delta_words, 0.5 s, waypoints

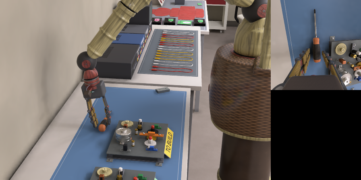R -147 808 1493, 19 98 -3, 97 -19 -14, 48. Base. Camera 847, 0 41 91, 100 0 0

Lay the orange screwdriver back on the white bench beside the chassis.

R right 1 up 88
